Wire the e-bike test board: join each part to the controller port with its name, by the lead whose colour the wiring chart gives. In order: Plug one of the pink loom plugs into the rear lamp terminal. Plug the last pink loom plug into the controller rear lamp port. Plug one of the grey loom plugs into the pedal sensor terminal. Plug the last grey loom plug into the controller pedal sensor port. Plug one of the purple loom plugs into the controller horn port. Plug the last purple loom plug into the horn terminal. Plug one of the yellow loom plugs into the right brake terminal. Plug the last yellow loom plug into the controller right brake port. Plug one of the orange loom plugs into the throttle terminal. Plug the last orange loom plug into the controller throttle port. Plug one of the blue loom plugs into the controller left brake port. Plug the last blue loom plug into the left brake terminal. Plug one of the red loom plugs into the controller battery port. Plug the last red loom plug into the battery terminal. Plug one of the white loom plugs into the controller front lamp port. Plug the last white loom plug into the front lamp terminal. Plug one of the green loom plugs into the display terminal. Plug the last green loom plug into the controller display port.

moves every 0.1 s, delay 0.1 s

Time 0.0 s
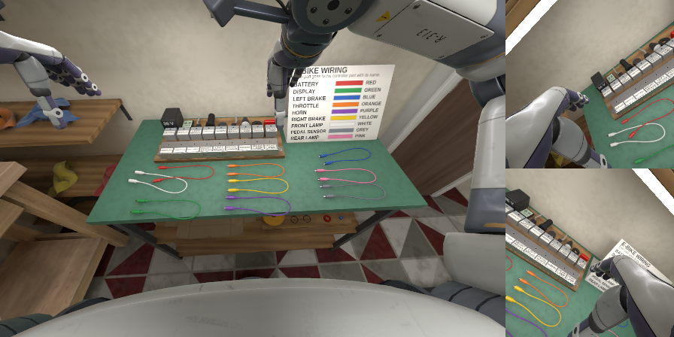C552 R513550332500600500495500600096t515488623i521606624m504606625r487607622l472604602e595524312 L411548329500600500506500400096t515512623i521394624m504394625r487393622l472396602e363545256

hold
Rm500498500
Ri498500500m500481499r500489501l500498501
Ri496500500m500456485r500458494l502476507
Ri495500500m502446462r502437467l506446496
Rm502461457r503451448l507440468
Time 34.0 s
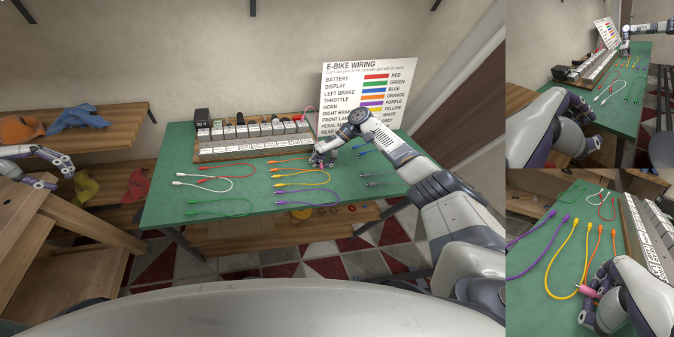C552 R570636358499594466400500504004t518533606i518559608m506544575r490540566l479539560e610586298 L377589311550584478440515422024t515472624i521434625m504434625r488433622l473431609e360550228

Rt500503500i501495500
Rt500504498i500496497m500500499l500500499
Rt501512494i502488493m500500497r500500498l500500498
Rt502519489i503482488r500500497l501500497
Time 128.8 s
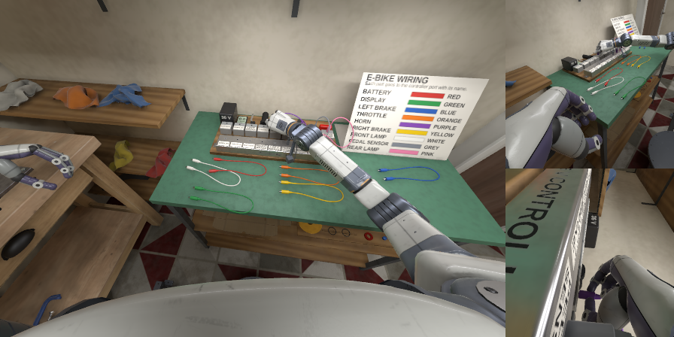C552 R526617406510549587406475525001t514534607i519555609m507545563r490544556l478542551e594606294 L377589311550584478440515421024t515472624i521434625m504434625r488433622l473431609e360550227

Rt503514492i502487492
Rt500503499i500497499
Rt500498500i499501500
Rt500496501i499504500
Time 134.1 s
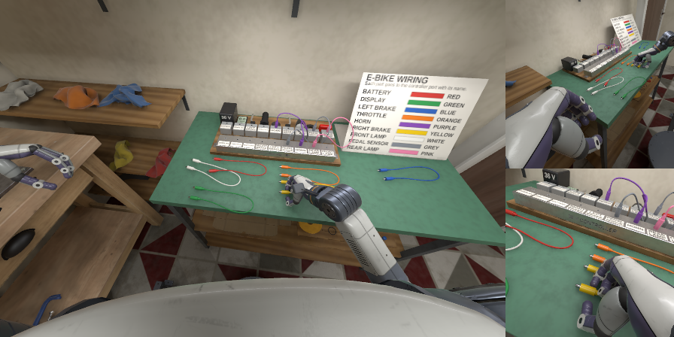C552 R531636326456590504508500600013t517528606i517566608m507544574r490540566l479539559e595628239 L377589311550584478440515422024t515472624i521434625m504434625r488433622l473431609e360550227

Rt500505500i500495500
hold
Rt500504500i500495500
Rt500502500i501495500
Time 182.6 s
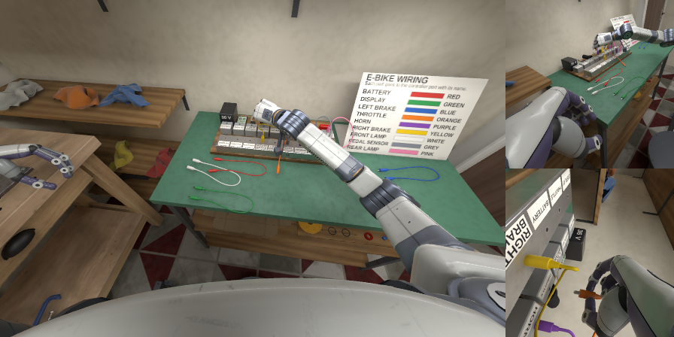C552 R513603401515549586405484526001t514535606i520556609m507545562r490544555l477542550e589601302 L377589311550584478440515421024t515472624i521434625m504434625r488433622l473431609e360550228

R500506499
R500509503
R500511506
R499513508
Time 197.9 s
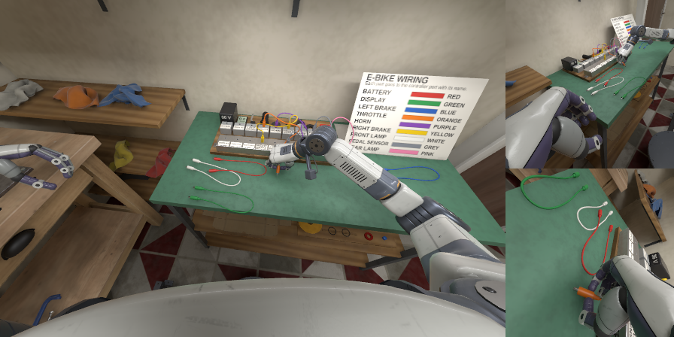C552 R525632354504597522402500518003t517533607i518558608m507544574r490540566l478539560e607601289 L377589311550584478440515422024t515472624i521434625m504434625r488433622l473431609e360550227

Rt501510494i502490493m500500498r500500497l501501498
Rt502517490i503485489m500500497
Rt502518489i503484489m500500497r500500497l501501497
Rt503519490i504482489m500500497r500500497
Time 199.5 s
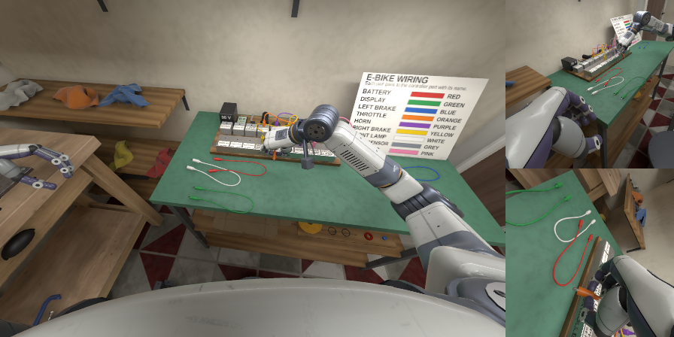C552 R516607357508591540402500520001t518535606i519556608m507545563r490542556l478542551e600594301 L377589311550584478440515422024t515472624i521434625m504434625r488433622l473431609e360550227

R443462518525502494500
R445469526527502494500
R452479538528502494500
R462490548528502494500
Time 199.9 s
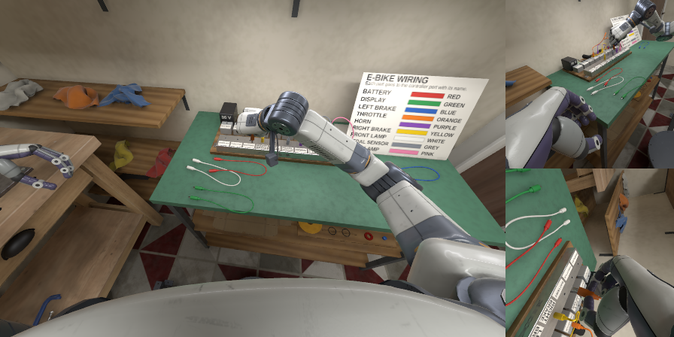C552 R495592366517572567403501523001t518535606i519556608m507545563r490543556l478542551e580591313 L377589311550584478440515422024t515472624i521434625m504434625r488433622l473431609e360550227

R474508549525502494500
R482524543520502495500
R491541529513501497500
R497549516507500499500
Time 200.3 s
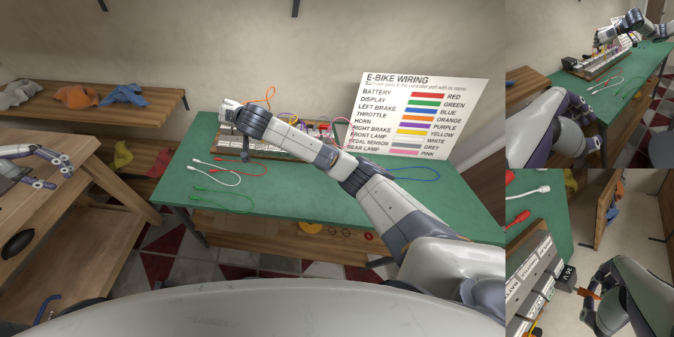C552 R485595384524548585404501526001t518535606i519556608m507545563r490543556l478542551e572594313 L377589311550584478440515422024t515472624i521434625m504434625r488433622l473431609e360550227

R501548506503499499500
R502537502
R501522501501500500500
hold
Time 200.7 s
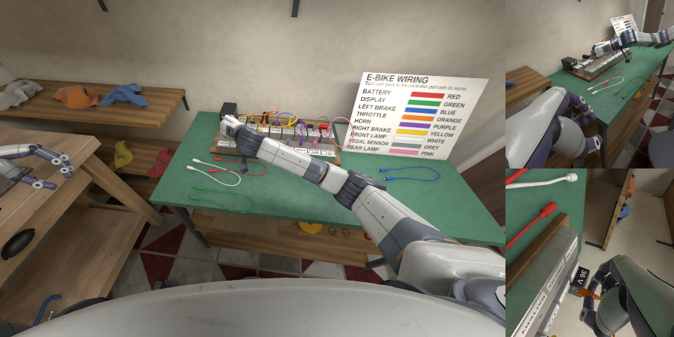C552 R485611386523544587403501526000t518535606i519556608m507545563r490543556l478542551e572601308 L377589311550584478440515422024t515472624i521434625m504434625r488433622l473431609e360550227

hold
hold
hold
hold
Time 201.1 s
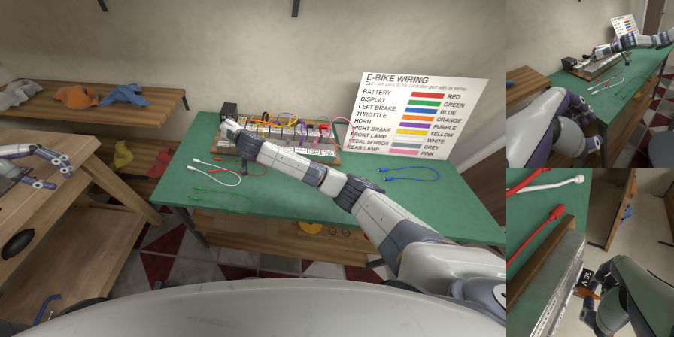C552 R485612386523544587403500526000t518535606i519556608m507545563r490543556l478542551e572602308 L377589311550584478440515422024t515472624i521434625m504434625r488433622l473431609e360550227

R502503500502500505500
R502505500503500509500
R502506500502500508500
R501504500
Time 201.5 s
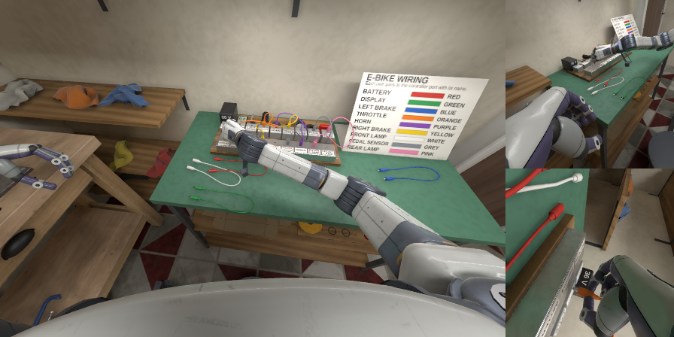C552 R485613386520543588404492526000t518535606i519556608m507545563r490543556l478542551e573605305 L377589311550584478440515421024t515472624i521434625m504434625r488433622l473431609e360550227

R500504501
R499505500
R499504500
R500504499
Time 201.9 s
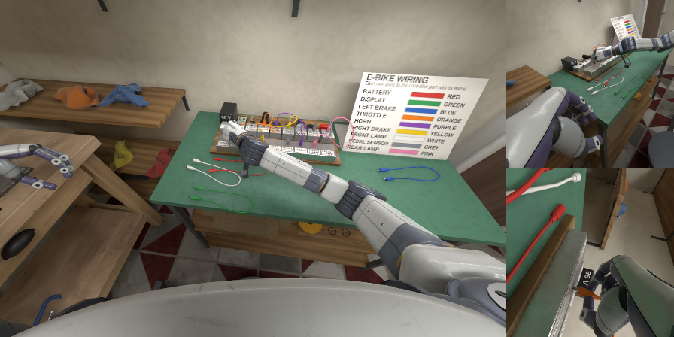C552 R485614387520543588404491526000t518535606i519556608m507545563r490543556l478542551e573606304 L377589311550584478440515421024t515472624i521434625m504434625r488433622l473431609e360550227

hold
hold
R500502500500500500500
hold
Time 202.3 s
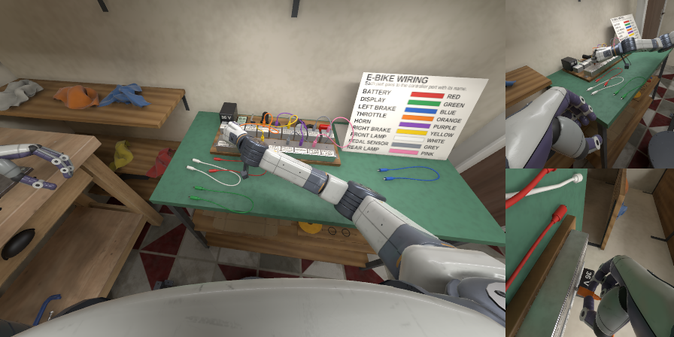C552 R485615387520543588404491526000t518535606i519556608m507545563r490543556l478542551e573606304 L377589311550584478440515422024t515472624i521434625m504434625r488433622l473431609e360550228

hold
R499504499i504481486
R498506499
R498508498
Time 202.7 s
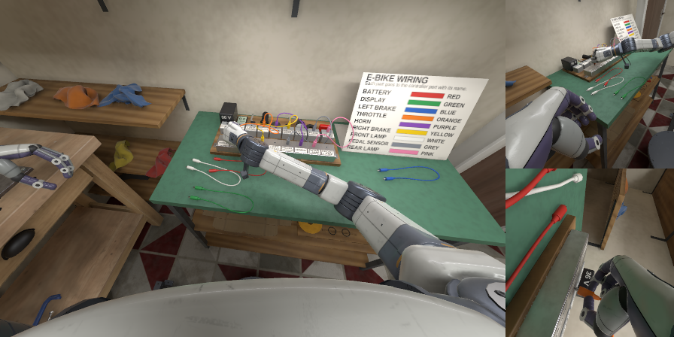C552 R485615387520543588404490526000t517535606i519556608m507545563r490543556l478542551e573606304 L377589311550584478440515422024t515472624i521434625m504434625r488433622l473431609e360550228

R498509498
R499510498
R499510499
R500510499
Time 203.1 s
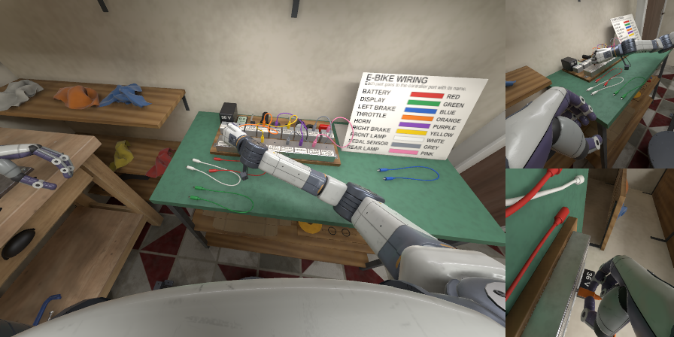C552 R485616386519543588404490526000t516535606i519556608m507545563r490543556l478542551e572607304 L377589311550584478440515422024t515472624i521434625m504434625r488433622l473431609e360550228

R500510500499500500500
R500511500
hold
R501511500
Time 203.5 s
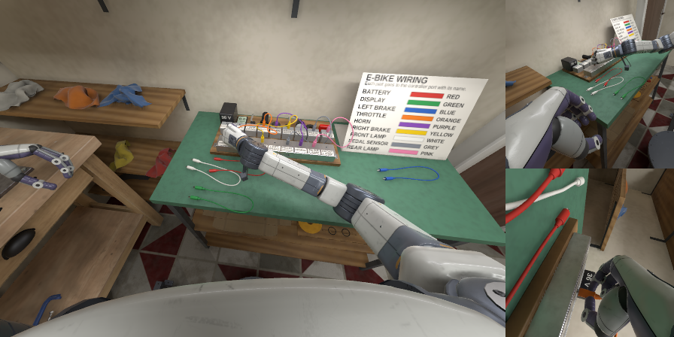C552 R484616386519543588404490526000t515535606i519556608m507545563r490543556l478542551e572607304 L377589311550584478440515422024t515472624i521434625m504434625r488433622l473431609e360550228

R501510500
R501509500
R501510500
R501511500
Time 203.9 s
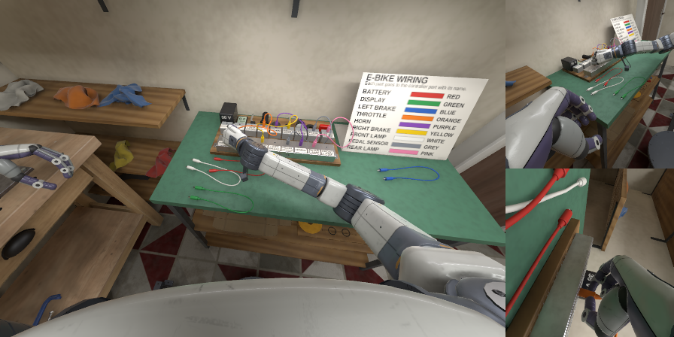C552 R485617386519543588404490526000t515535606i518556608m507545563r490543556l478542551e572608303 L377589311550584478440515422024t515472624i521434625m504434625r488433622l473431609e360550228

hold
R501512500
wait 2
R501510500
R501508500
R501506500
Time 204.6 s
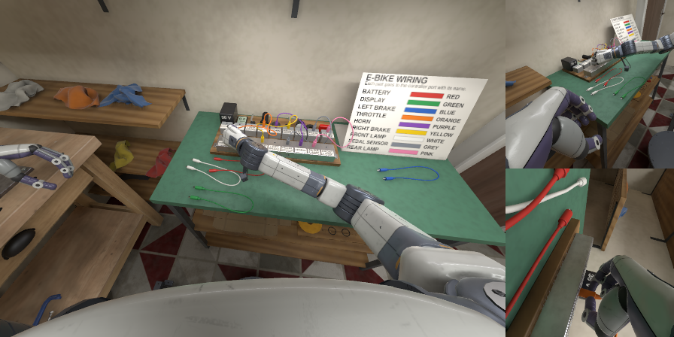C552 R485617386519543588404489526000t515535606i518556608m507545563r490543556l478542551e572608303 L377589311550584478440515422024t515472624i521434625m504434625r488433622l473431609e360550228

R501504500
R501502500
R501500500
R501498500
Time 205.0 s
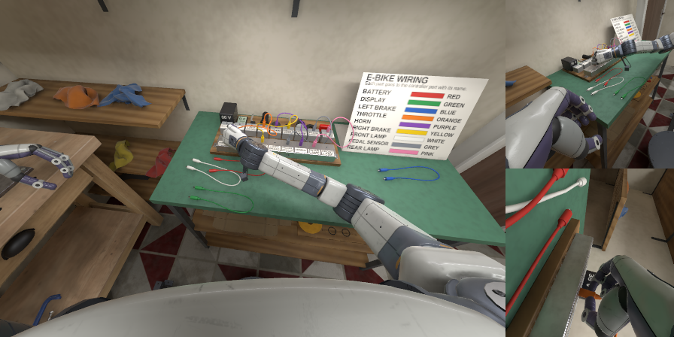C552 R485617386519543588404490526000t516535606i519556608m507545563r490543556l478542551e573607303 L377589311550584478440515422024t515472624i521434625m504434625r488433622l473431609e360550228

R501497500
hold
hold
hold
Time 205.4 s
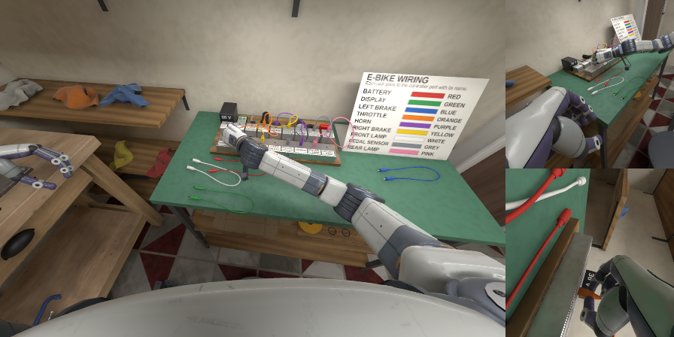C552 R485616386519543588404490526000t517535606i519556608m507545563r490543556l478542551e573607303 L377589311550584478440515421024t515472624i521434625m504434625r488433622l473431609e360550227

R500498499t501510494i502490494
Rt499500500i500499500
Rt500498500i500502500
Rt500495501i500504500
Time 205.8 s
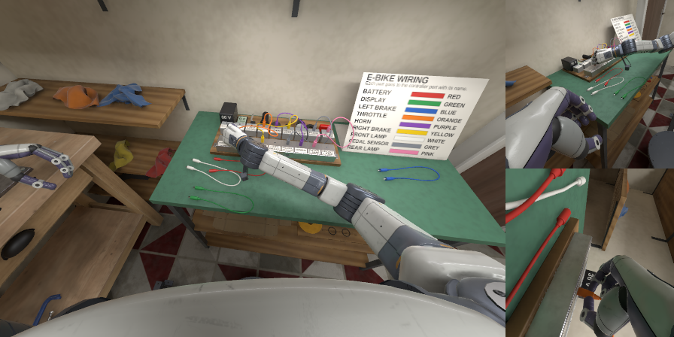C552 R485616386519543588404490526003t517534607i518558609m507545563r490543556l478542551e573607303 L377589311550584478440515421024t515472624i521434625m504434625r488433622l473431609e360550227

Rt500491500i499510499m500499503r500499502l500499501
Rt500492501i499510499m500499506r501497503l501497503
Rt500498500i499505500m500500506r500499505l500499504
Rm500500506r500499504l501499503
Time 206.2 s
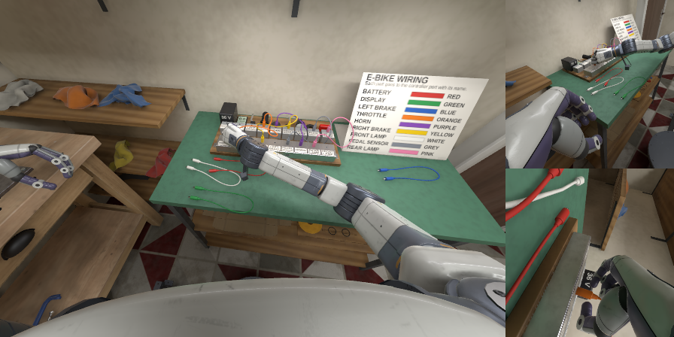C552 R485616386519543588404490526016t517525607i517568608m507544568r490541559l478540553e573607303 L377589311550584478440515421024t515472624i521434625m504434625r488433622l473431609e360550227

R499499495t500502499i500499500m500500505l501499506
R497495486499500501500m500500504r500500502
R496486476497502503500r500500502
R497474472493505507500r500500502
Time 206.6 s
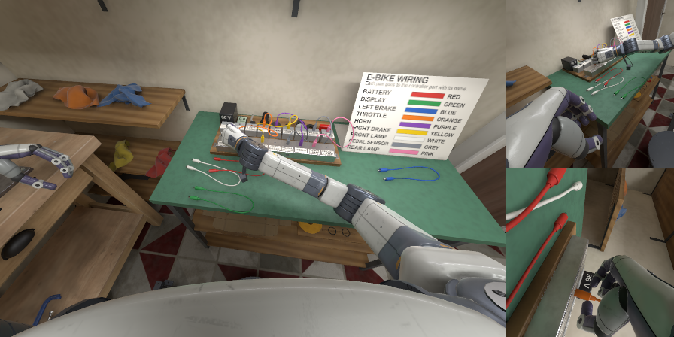C552 R484614381519545587404489527013t517527606i517567608m507544574r490541563l479539559e573608302 L377589311550584478440515421024t515472624i521434625m504434625r488433622l473431609e360550227

R505469471490508511500r500500502
R520473472487511514500r500500502
R536482472485512516500r500500502
R548488472483513517500
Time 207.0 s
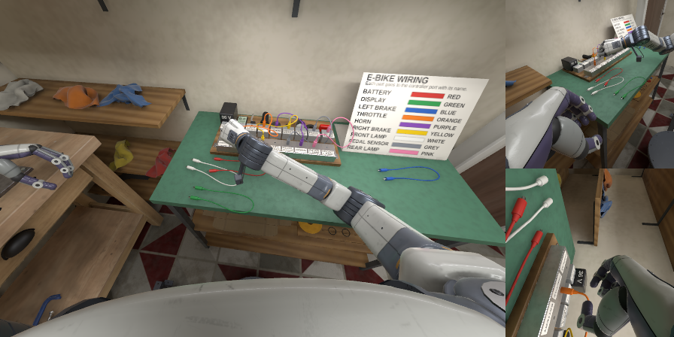C552 R491604370520562576411478541013t517527606i517567608m507544574r490541565l479539559e575610300 L377589311550584478440515421024t515472624i521434625m504434625r488433622l473431609e360550227

R557492472483514518500e535507479
R563495473483514518500
R567498476483513518500
R570501480483512517500
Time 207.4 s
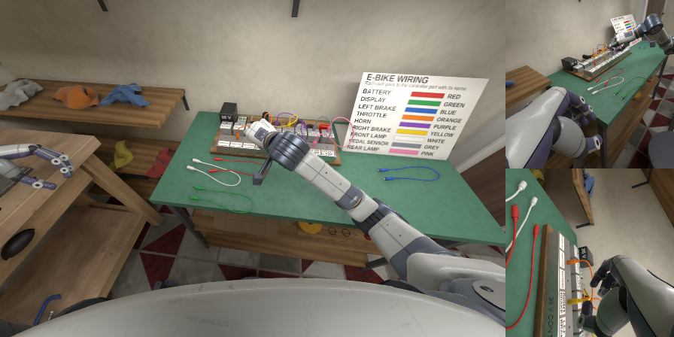C552 R513602359514581557426470561013t517527606i517567608m507544574r490541566l479539559e590612290 L377589311550584478440515421024t515472624i521434625m504434625r488433622l473431609e360550227

R572503484485512516500
R573505487486512514500
R574506489486511514500
R573506490487510513500
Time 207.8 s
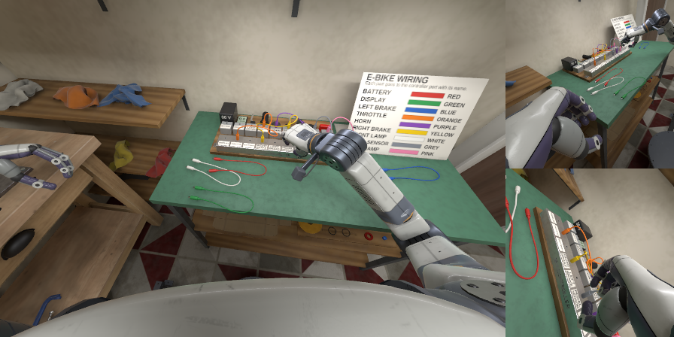C552 R540605353503592538443470577013t517527606i517567608m507544574r490541566l479539559e611608274 L377589311550584478440515421024t515472624i521434625m504434625r488433622l473431609e360550227

R573506492488509513500
R573507493488509512500e539472450
R573508494489509512500e530474453
R572509495489509511500e522479458
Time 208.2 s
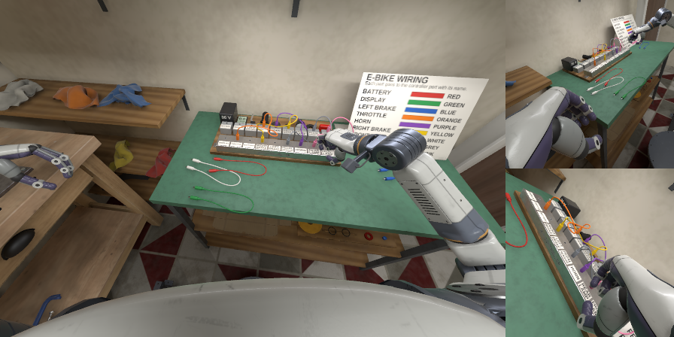C552 R568608349491597524458475587013t517527606i517567608m507544574r490541566l479539559e627598254 L377589311550584478440515421024t515472624i521434625m504434625r488433622l473431609e360550227

R573509495489508511500e514485465
R573509496489508511500
R573510495489508512500
R573512495489509512500
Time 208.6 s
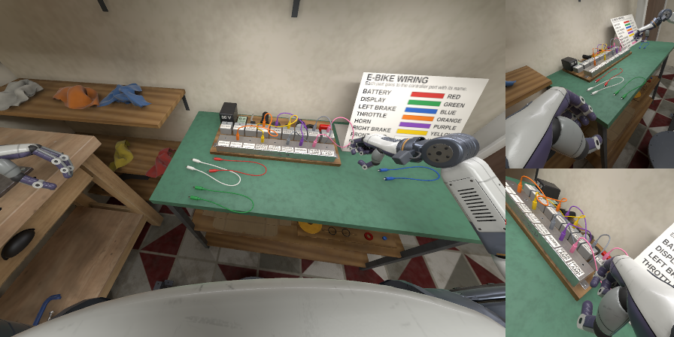C552 R596611347478597511471482594013t517527606i517567608m507544574r490541566l479539559e631594243 L377589311550584478440515421024t515472624i521434625m504434625r488433622l473431609e360550227

R572514495489509511500
R572517496489508510500
R567521496490507510500
R558524496491507509500
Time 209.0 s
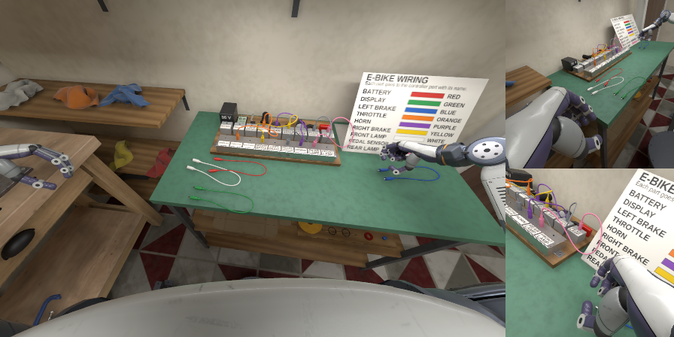C552 R623617345464593501483493598013t517527606i517567608m507544574r490541566l479539559e632592243 L377589311550584478440515421024t515472624i521434625m504434625r488433622l473431609e360550227

R547525496493506507500
R535521497495504504500
R522515498497502502500
R510508499498501501500
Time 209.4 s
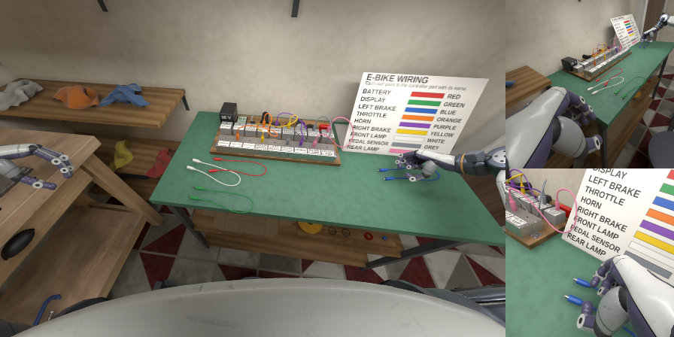C552 R637626343456590496489499599013t517527606i517567608m507544574r490541566l479539559e632592247 L377589311550584478440515421024t515472624i521434625m504434625r488433622l473431609e360550227

hold
hold
hold
R494501500
R489503499
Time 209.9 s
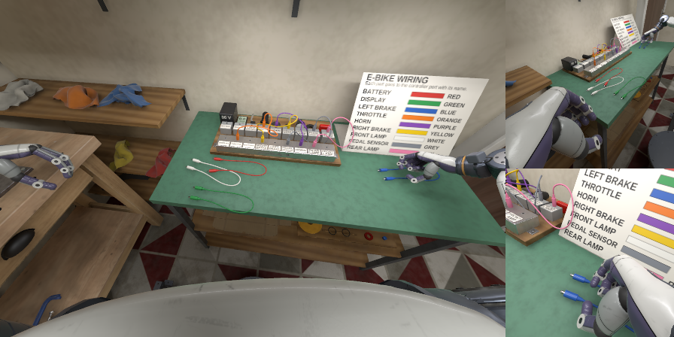C552 R638626343456590496490500599013t517527606i517567608m507544574r490541566l479539559e632592247 L377589311550584478440515422024t515472624i521434625m504434625r488433622l473431609e360550227

R483507497500501499500
R482510496
R487514497
R495515499
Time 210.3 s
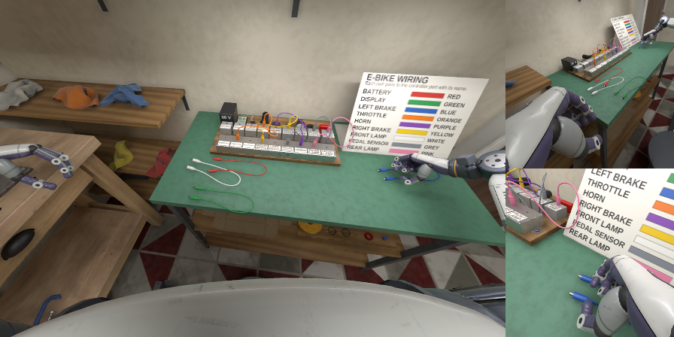C552 R632629342457590496491500600013t517527606i517567608m507544574r490541566l479539559e630595244 L377589311550584478440515422024t515472624i521434625m504434625r488433622l473431609e360550227

R500514500
R500511500
R500509498
R500508496
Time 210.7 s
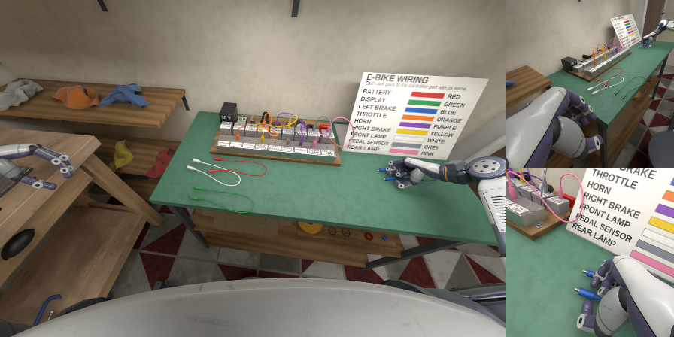C552 R631634342457590496491500600013t517527606i517567608m507544574r490541566l479539559e629597244 L377589311550584478440515421024t515472624i521434625m504434625r488433622l473431609e360550227

R501505496
hold
R500500500
hold
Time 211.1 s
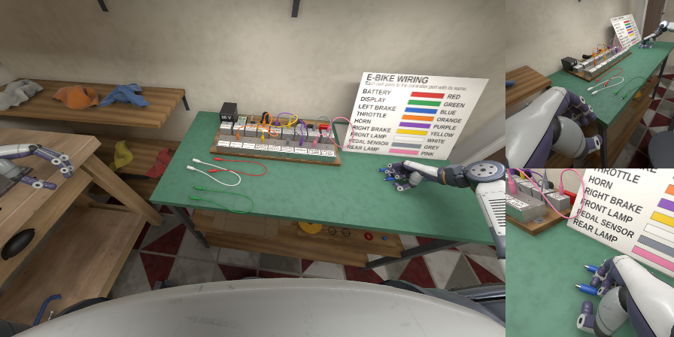C552 R632636341457590496491500600013t517527606i517567608m507544574r490541566l479539559e629597243 L377589311550584478440515421024t515472624i521434625m504434625r488433622l473431609e360550227

hold
hold
Rt500505500i500495500
R500501500
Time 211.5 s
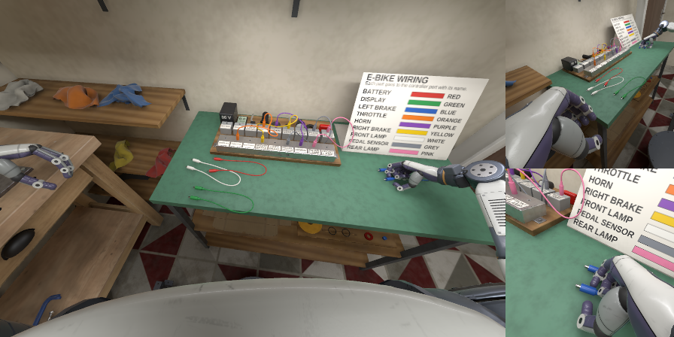C552 R631636341457590496491500600013t517528606i517566608m507544574r490541566l479539559e629597243 L377589311550584478440515421024t515472624i521434625m504434625r488433622l473431609e360550227

Ri500495500
Ri501495500
Ri501495500
Rt500502500i501495500
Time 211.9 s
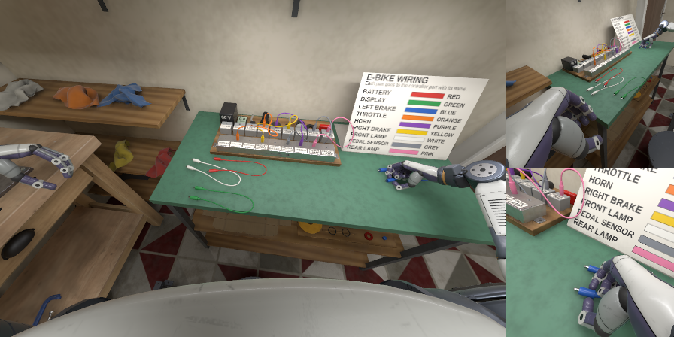C552 R631636341457590496491500600005t517532606i518560608m507544574r490541566l479539559e629597243 L377589311550584478440515422024t515472624i521434625m504434625r488433622l473431609e360550228

Rt500503500i500497500
Rt500502499i500497498
Rt501510495i502490494m500500498r500500498l500501498
Rt502516491i503485490m500500497r500500497l501500497
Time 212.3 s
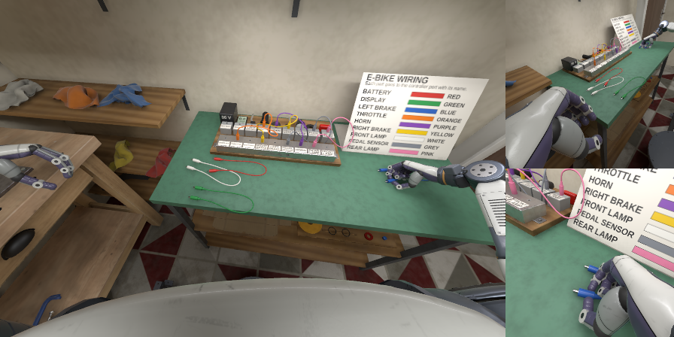C552 R631636341457590496491500600002t517533606i518557608m507544574r490541566l479539559e629597243 L377589311550584478440515422024t515472624i521434625m504434625r488433622l473431609e360550227

Rt501511494i502489493m500500497r500500497l501500497
Rt501507496i501493496m500500497r500500497l501500497
Rm500500497r500500497
Rm500500497r500500497l500500498
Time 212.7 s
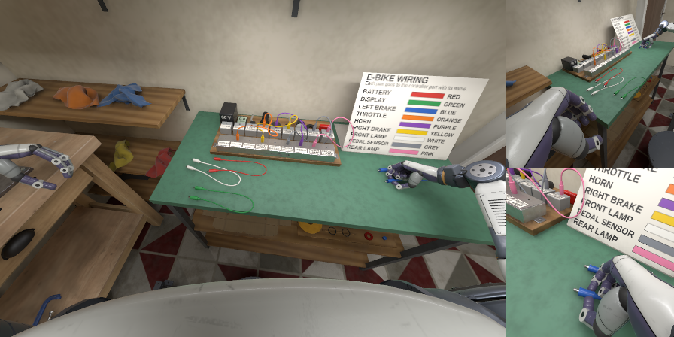C552 R631636341457590496491500600001t518534606i519556607m507544570r490540562l479539555e629597243 L377589311550584478440515422024t515472624i521434625m504434625r488433622l473431609e360550227

Rm500500497r500500497l500500498
hold
Rm500500497r500501497l500501498e493510504
Re485521509
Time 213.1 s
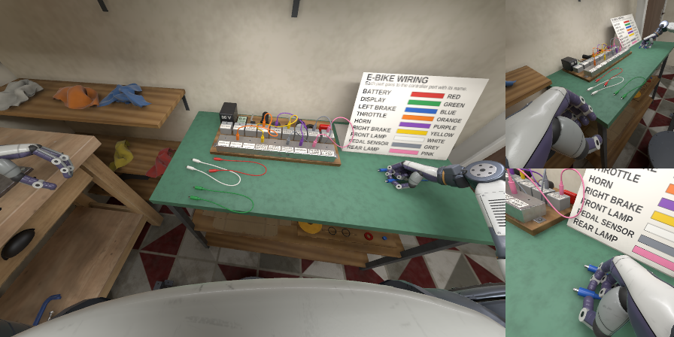C552 R631636341457590496491500600001t518534606i520557607m507544566r490540558l479539553e628598243 L377589311550584478440515422024t515472624i521434625m504434625r488433622l473431609e360550227

Re479528514
Rm500501498r499501499l500501499e476528517
Rt500507496e476525519
R500496500r500502499l500501499e484516515
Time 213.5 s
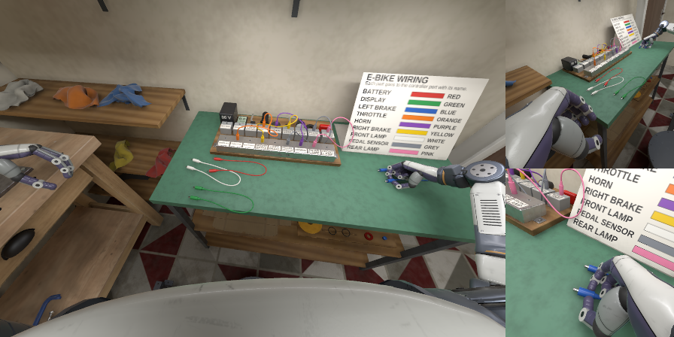C552 R631636341457590496491500600001t518534606i520557607m507545563r490542556l478541551e619609249 L377589311550584478440515422024t515472624i521434625m504434625r488433622l473431609e360550227

R500489500e495505508
R500476499500499499500
R499464499501498498500
R497448500503497496500
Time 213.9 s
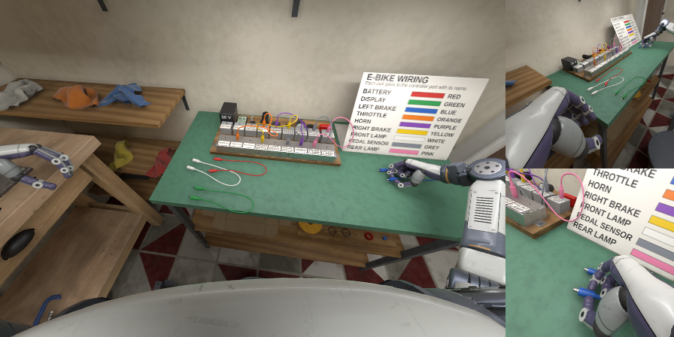C552 R631630341457590496490500600002t518534606i520557607m507545563r490543556l478542551e619609251 L377589311550584478440515421024t515472624i521434625m504434625r488433622l473431609e360550227

R494437501505496494500
R490429502507494493500
R485426503507493491500
R482427505508492490500t501508495i501491495
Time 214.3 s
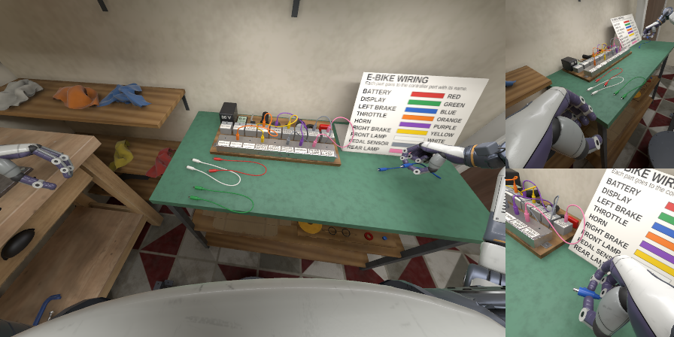C552 R629606342465594501484493598002t518534606i520557607m507545563r490543556l478542551e625601254 L377589311550584478440515422024t515472624i521434625m504434625r488433622l473431609e360550227

R480427507509491489500t500507496i500493496
R479428509510491489500
R479428509510491489500
R481428509510491489500t501508496i502491496
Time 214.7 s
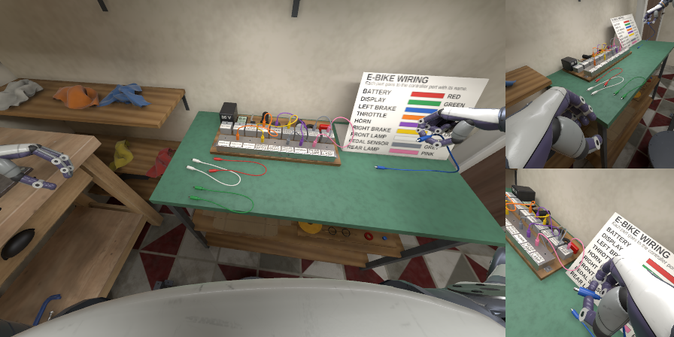C552 R622578345479597509471485595002t518535605i519557607m507545563r490543556l478542551e632588260 L377589311550584478440515422024t515472624i521434625m504434625r488433622l473431609e360550227

R483428508510492489500t501507496i502492496
R487437505508493491500t501509495i502490495
R492447503506495494500t501511494i502488493
R495454502505496496500t501513492i502487491e507460503
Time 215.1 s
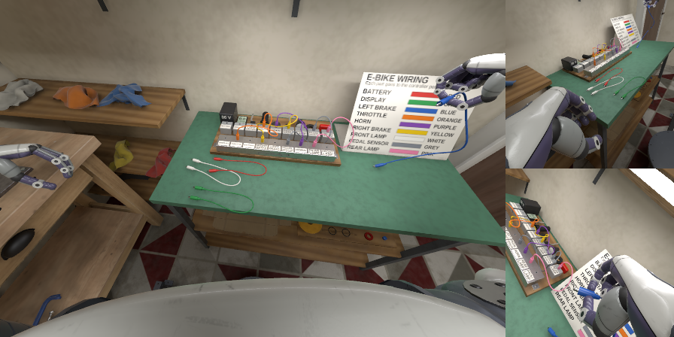C552 R616552348492598518459480589001t519535606i519556607m507545563r490543556l478542551e637568265 L377589311550584478440515422024t515472624i521434625m504434625r488433622l473431609e360550227

R494454501505497497500t501513493i503488493e501470512
R491451498504497496500t500509495i502491495
R484453495504496496500t500510494i502490494
R475461491503496497500t499506497i501493497
